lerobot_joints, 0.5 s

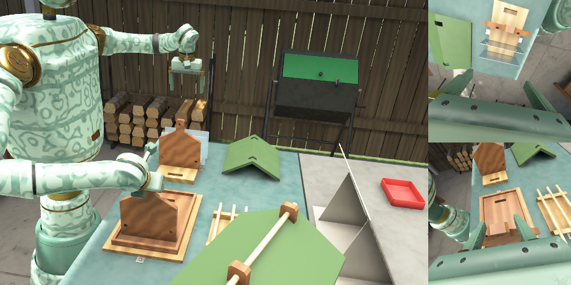R joints 36 60 -48 101 -90 74 -92, 404 -215 1040, 0 76 -65, 100 0 0, 60. L joints 76 57 -62 117 144 -149 -154, 399 300 1180, 0 14 -99, -100 1 0, 110. Torso joints 466. Base. Camera 672 -1056 1608, -10 90 -43, 99 14 6
{"right_j1.pos": 36.1, "right_j2.pos": 60.4, "right_j3.pos": -48.1, "right_j4.pos": 101.2, "right_j5.pos": -90.4, "right_j6.pos": 74.0, "right_j7.pos": -92.3, "right_grip.pos": 54, "left_j1.pos": 76.2, "left_j2.pos": 56.8, "left_j3.pos": -62.4, "left_j4.pos": 116.6, "left_j5.pos": 144.0, "left_j6.pos": -148.7, "left_j7.pos": -153.8, "left_grip.pos": 100, "t1.pos": 466.1, "forward.pos": 0.0, "left.pos": 0.0, "turn_left.pos": 0.0}

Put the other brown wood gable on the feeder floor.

{"right_j1.pos": 32.9, "right_j2.pos": 67.6, "right_j3.pos": -43.9, "right_j4.pos": 102.9, "right_j5.pos": -83.5, "right_j6.pos": 73.6, "right_j7.pos": -93.2, "right_grip.pos": 54, "left_j1.pos": 74.7, "left_j2.pos": 52.4, "left_j3.pos": -64.1, "left_j4.pos": 117.4, "left_j5.pos": 140.6, "left_j6.pos": -146.8, "left_j7.pos": -150.5, "left_grip.pos": 55, "t1.pos": 466.1, "forward.pos": 0.0, "left.pos": -0.2, "turn_left.pos": 0.0}
